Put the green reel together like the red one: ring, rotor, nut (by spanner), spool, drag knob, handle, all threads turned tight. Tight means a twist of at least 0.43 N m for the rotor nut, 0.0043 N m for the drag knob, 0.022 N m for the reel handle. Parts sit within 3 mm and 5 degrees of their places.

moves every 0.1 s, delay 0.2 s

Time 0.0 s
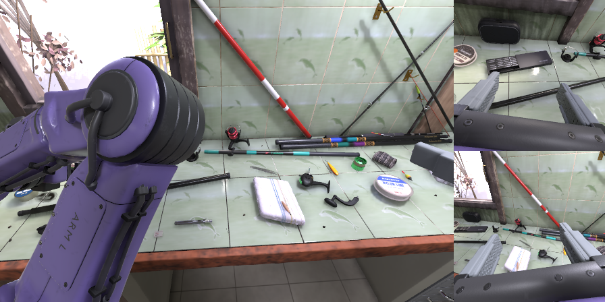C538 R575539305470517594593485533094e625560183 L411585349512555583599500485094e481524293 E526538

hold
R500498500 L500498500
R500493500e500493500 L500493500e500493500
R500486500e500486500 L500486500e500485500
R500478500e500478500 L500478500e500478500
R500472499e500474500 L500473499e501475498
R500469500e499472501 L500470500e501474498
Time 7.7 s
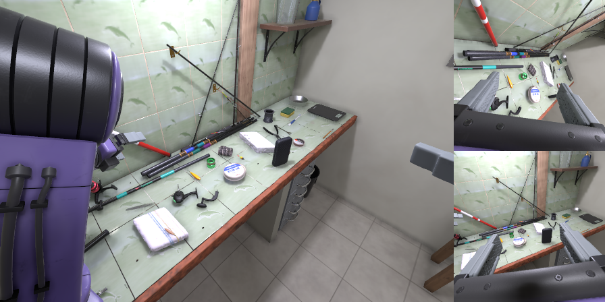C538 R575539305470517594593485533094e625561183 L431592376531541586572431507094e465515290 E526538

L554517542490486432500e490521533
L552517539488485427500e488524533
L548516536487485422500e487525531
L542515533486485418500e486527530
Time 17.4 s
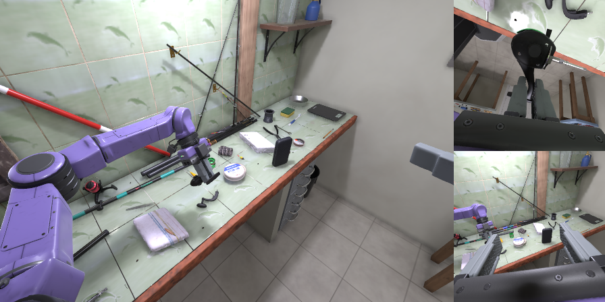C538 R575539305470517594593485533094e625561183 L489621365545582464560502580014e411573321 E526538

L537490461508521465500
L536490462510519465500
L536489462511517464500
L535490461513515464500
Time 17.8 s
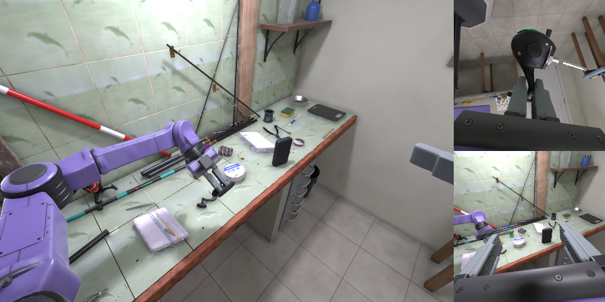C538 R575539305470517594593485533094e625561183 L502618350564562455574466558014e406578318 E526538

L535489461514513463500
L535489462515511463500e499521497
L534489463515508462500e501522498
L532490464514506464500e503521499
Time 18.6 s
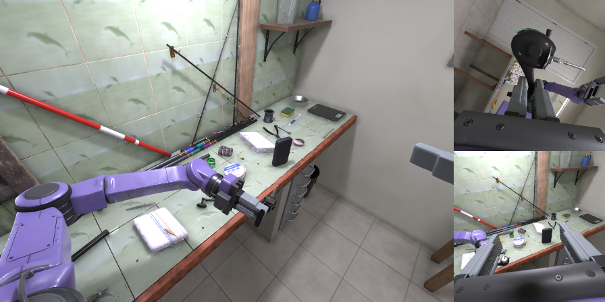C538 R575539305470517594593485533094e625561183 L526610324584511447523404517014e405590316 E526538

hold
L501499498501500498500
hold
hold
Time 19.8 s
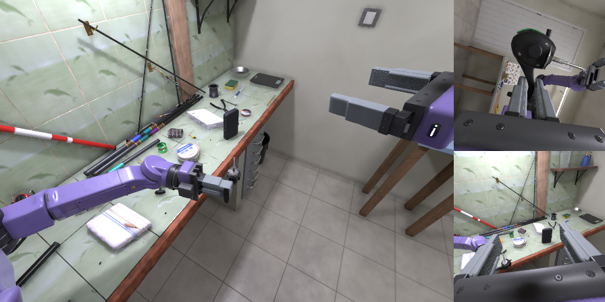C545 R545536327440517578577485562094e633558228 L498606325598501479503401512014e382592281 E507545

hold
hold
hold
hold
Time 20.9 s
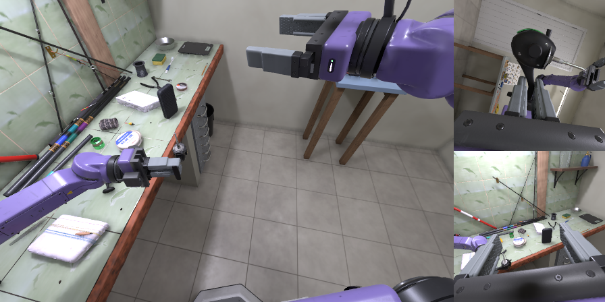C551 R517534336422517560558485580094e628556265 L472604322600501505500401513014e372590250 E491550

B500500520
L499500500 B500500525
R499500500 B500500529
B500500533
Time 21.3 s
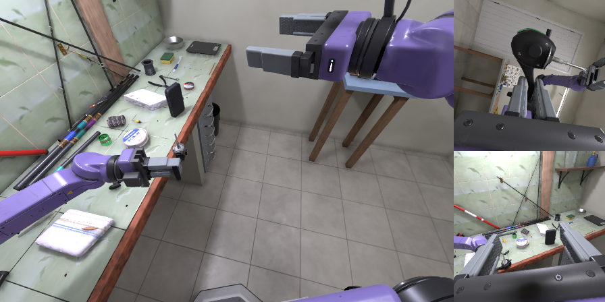C551 R517534336422517560558485580094e628556265 L472604322600501505500401513014e372590250 E491550

B500500537
B500500541
B500500545
B500500548
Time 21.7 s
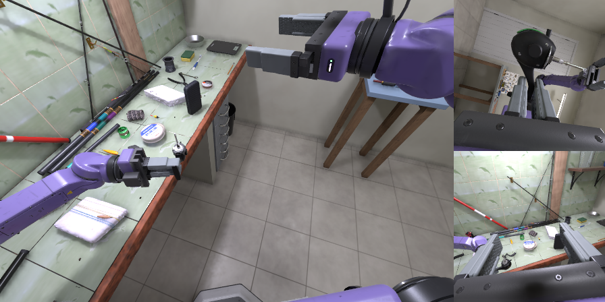C551 R517534336422517560558485580094e628555265 L472604322600501505500401513014e372590249 E491550

L499499499 B500500552
B500500556
B500500560
B500500563
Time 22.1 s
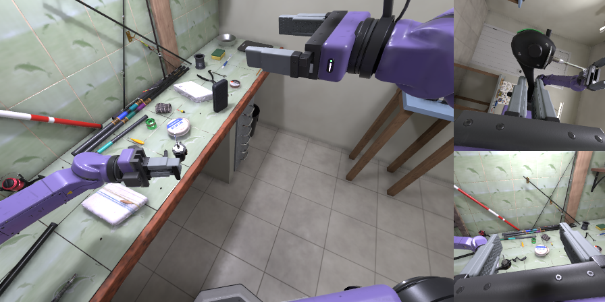C551 R517534336422517560558485580094e628555265 L472604322600501505500401513014e372590249 E491550

B500500566
B500500569
R499499499 B500500572
B500500574
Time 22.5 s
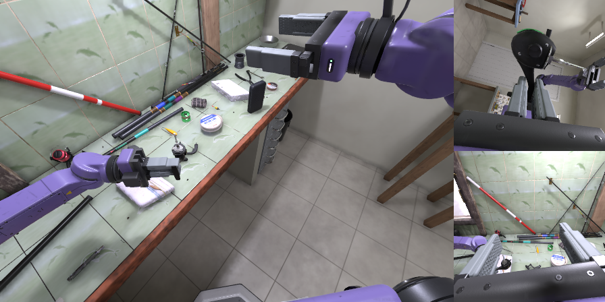C551 R517534336422517560558485580094e628555265 L472604322600501505500401513014e372590249 E491550

B500500576
R500500500 B500500579
B500500581
B500500583
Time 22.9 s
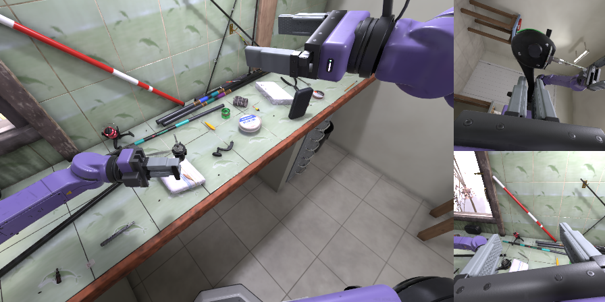C551 R516534336422517560558485580094e628555265 L472604322600501505500401513014e372590249 E491550

B500500584
B500500586
B500500587
B500500589
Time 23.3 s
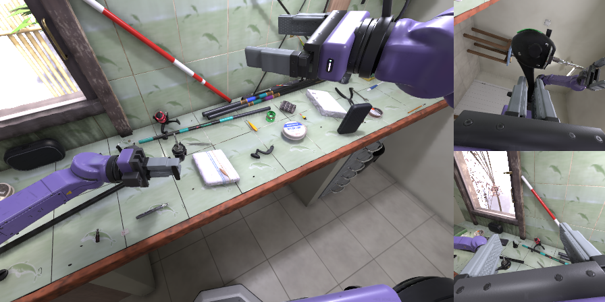C551 R516534336422517560558485580094e628555265 L472604322600501505500401513014e372590249 E491550

B500500589
B500500590
B500500589
B500500590
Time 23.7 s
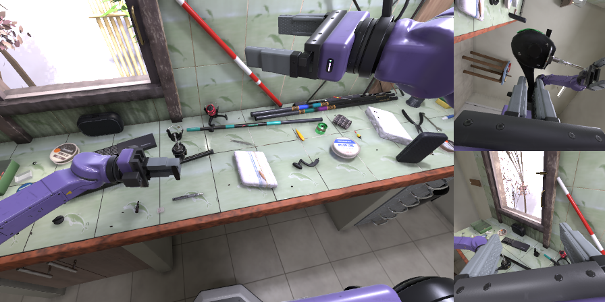C551 R516534336422517560558485580094e628555265 L472604322600501505500401513014e372590249 E491550

B500500589
B500500589
B500500588
B500500588
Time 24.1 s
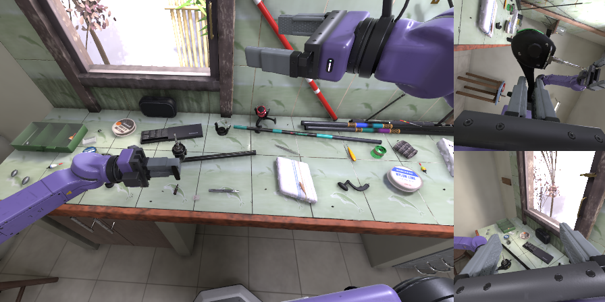C551 R516534336422517560558485580094e628555265 L472604322600501505500401513014e372590249 E491550

B500500587
B500500585
B500500583
B500500582
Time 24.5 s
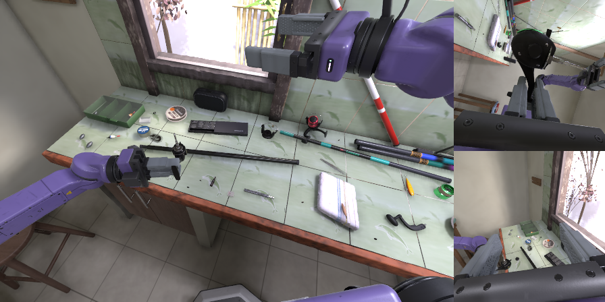C551 R516534336422517560558485580094e626555269 L472604322600501505500401513014e371590245 E491550

B500500580
B500500578
B500500575
B500500572
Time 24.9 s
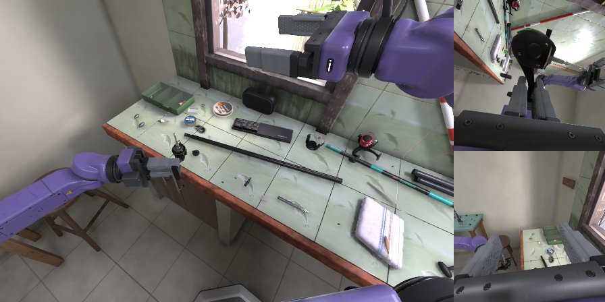C551 R516534336422517560558485580094e628555265 L472604322600501505500401513014e372590249 E491550

B500500569
B500500567
B500500564
B500500560
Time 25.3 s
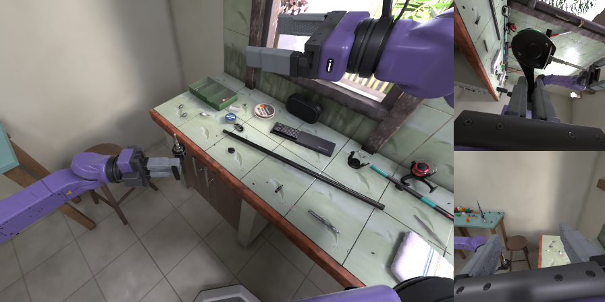C551 R516534336422517560558485580094e628555265 L472604322600501505500401513014e372590249 E491550

B500500557
B500500553
B500500550
B500500546
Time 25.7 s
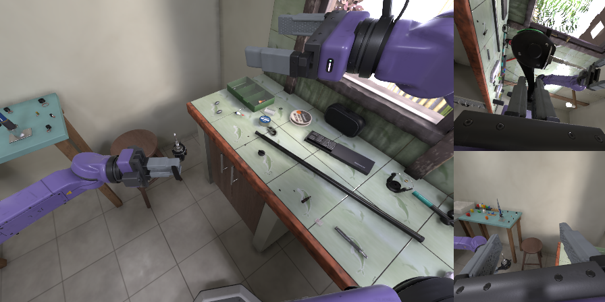C551 R516534336422517560558485580094e628555265 L472604322600501505500401513014e372590249 E491550

B500500542
R501500499 B500500537
L501500500 B500500533
B500500530
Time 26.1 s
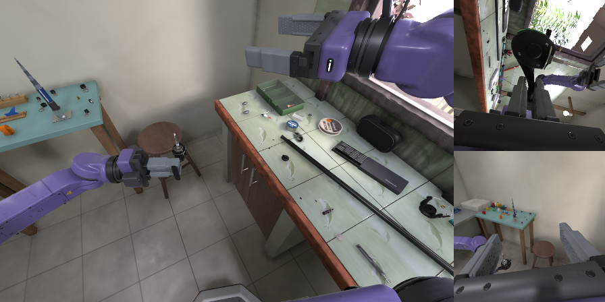C551 R516534336422517560558485580094e628555265 L472604322600501505500401513014e372590249 E491550

B500500526
B500500521
B500500516
R501500500 L501499500 B500500511
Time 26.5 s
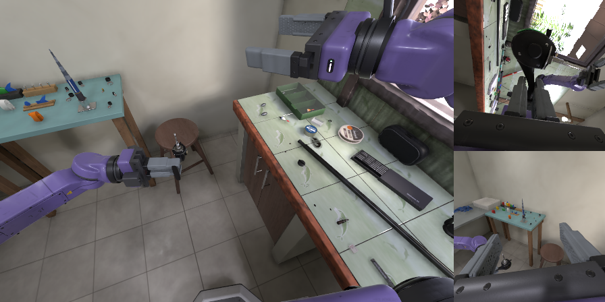C551 R517534336422517560558485580094e628555265 L472604322600501505500401513014e372590249 E491550

B500500507
hold
hold
hold
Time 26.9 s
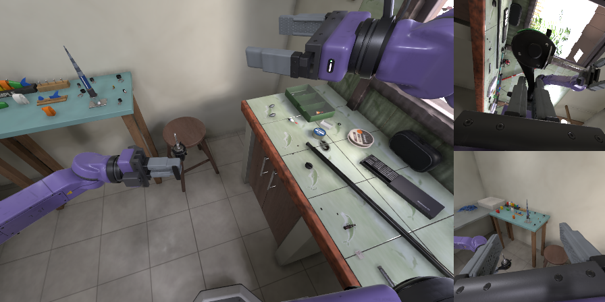C551 R517534336422517560558485580094e628555265 L472604322600501505500401513014e372590250 E491550

B502500500
B510500499
B520500498
B531500497
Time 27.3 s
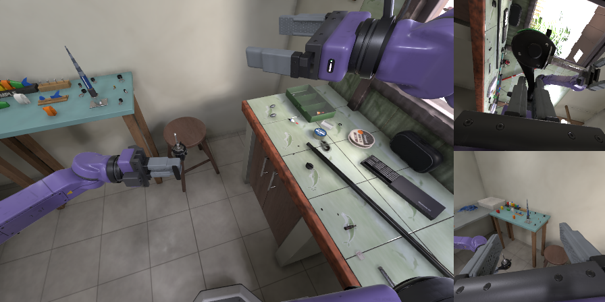C551 R517534336422516560558485580094e628556265 L472604323600501505500401513014e372590250 E491550

B541500496
B550500494
B557500493
B563499493
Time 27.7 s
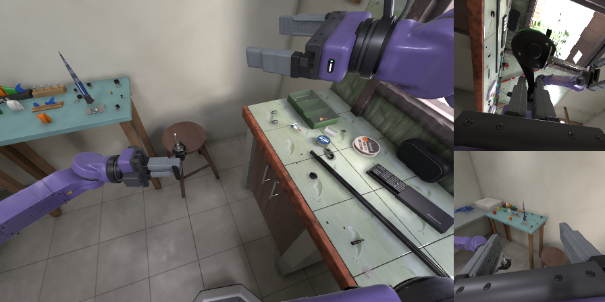C551 R517534336422516560558485580094e628556263 L472604322600501505500401513014e373590247 E491550

B567499493
B569500494
B569500496
B567500494
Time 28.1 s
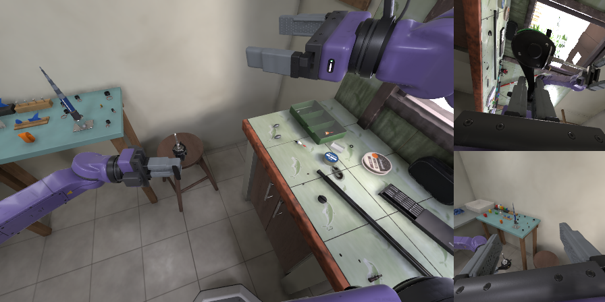C551 R517534336422517560558485580094e628556261 L472604322600501505500401513014e373590246 E491550

B564499493
B559500493
B552500495
B544500496
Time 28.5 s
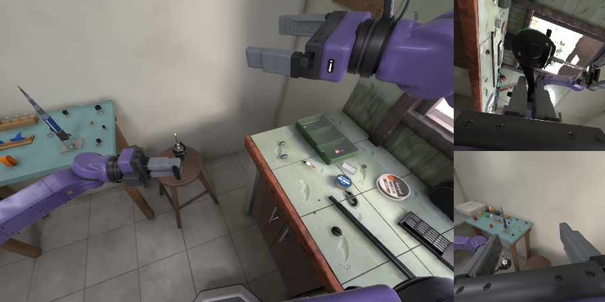C551 R517534336422517560558485580094e628555262 L472604322600501505500401513014e373590246 E491550

B535500496
B524500497
B513500499
B504500498
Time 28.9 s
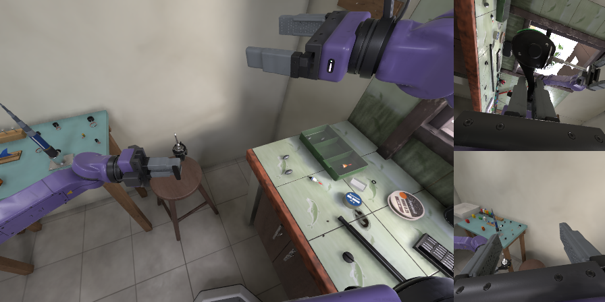C551 R517534336422517560558486580094e628555263 L472604322600501505500401513014e373590247 E491550

B500500492
B500500480
R501500500 B500500468
R502501502 B500500458
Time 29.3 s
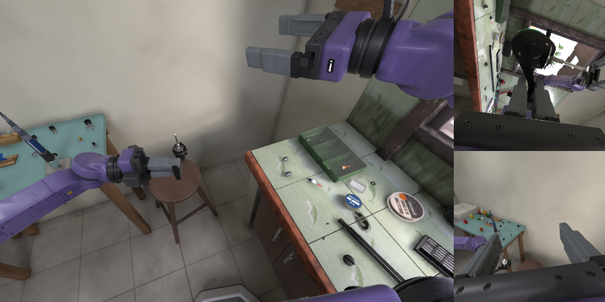C551 R517534336422517560558485580094e628556266 L472604322600501505500401513014e372590249 E491550

L502500501 B500500449
B500500440
R501499498 B500500433
B500500428
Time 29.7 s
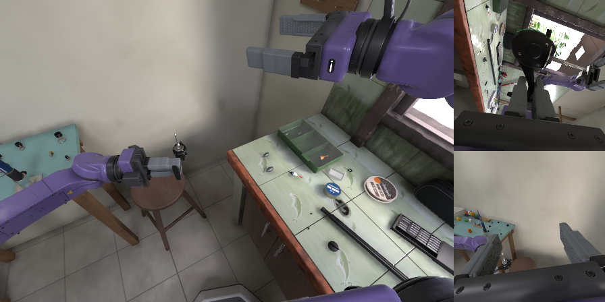C551 R517534336422517560558485580094e627556267 L472604322600501505500401513014e372590246 E491550

R501500500 L501500500 B500500423
B500500420
B500500419
B500500420
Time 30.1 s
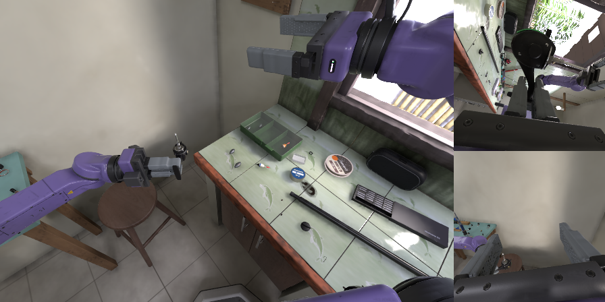C551 R517534336422517560558485580094e627556268 L472604322600501505500401513014e372590246 E491550

B500500421
B500500425
B500500430
B500500437
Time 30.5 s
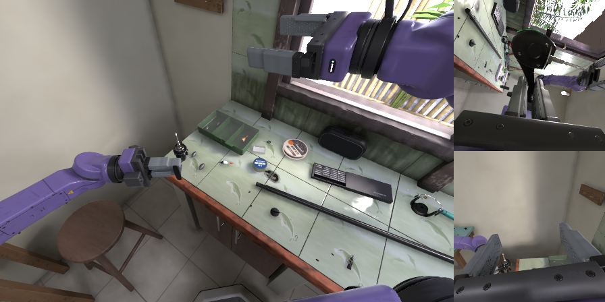C551 R517534336422517560558485580094e627556268 L472604322600501505500401513014e372590246 E491550

B500500445
B500500455
B500500464
B500500475
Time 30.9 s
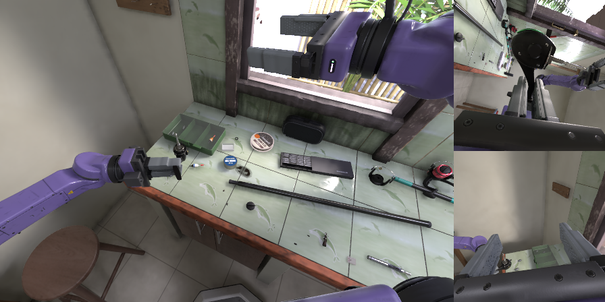C551 R517534336421516560558485580094e627556267 L472604322600501505500401513014e372590248 E491550

R498500500 L498499500 B500500486
L498499499
hold
hold
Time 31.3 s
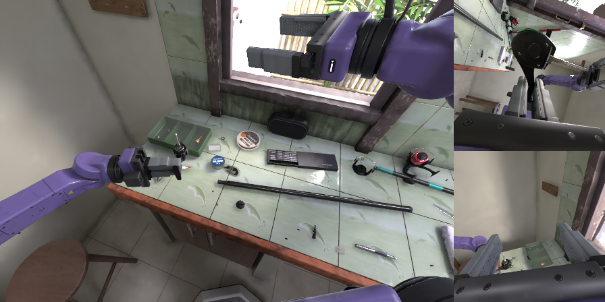C551 R517534336421516560558485580094e628556265 L472604322600501505500401513014e372590250 E491550

hold
hold
R498512508498501499460
R494526517496503498460e496498510
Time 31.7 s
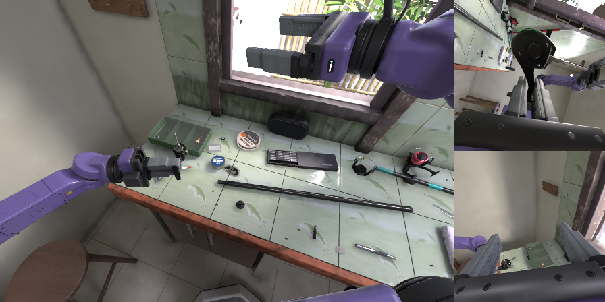C551 R517534336422517560558485580094e628556265 L472604322600501505500401513014e372590249 E491550

R491540526493504497460
R489547530492505497479
R489551533491506496500
R489552532492506496500
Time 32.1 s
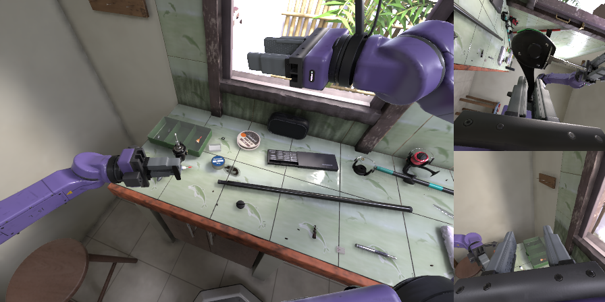C551 R515544343424522561560489579034e627555268 L472604322600501505500401513014e372590250 E491550

R489551533492507496500
R489552533492507497500
R490551534492507497500
R490552533493507497500
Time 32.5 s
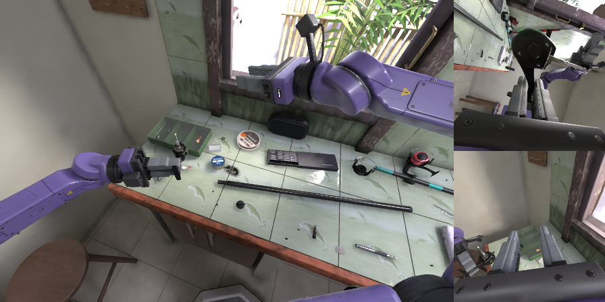C551 R510563355430532564566494575034e622550275 L472604322600501505500401513014e372590250 E491550

R490551533493507496500
R489551533493508496500
R489551533493508497500
R490551533493509497500
